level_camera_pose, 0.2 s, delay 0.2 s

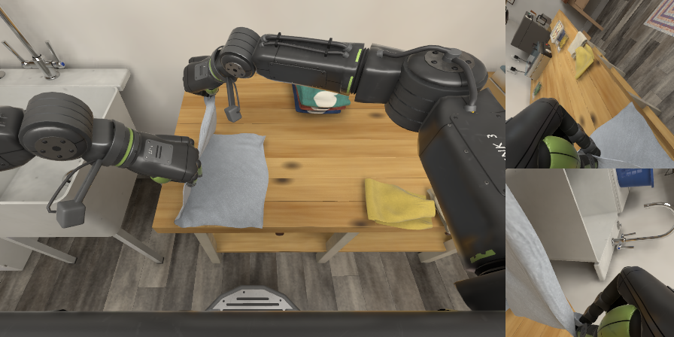R -117 403 507, 3 81 59, -100 2 2, 0, tips 14 38 126, 17 50 125, 6 45 63, -10 43 56, -22 42 51. L -125 401 237, 3 96 26, -100 2 1, 0, tips 8 -42 125, 17 -49 125, 6 -45 63, -10 -43 56, -22 -42 51. Base. Head 0 56. Camera 1427, 0 83 56, 100 0 0
R471601377503581559400502502000t500500500i500500500m500500500r500500500l500500500 L469600309503596526400502501000t500500500i500500500m500500500r500500500l500500500 B500500500 E500500

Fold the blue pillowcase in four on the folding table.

R480607376496583556400494503000t503522492i504482493 L478606308494597523400494502000t509479493i504518492m500500501
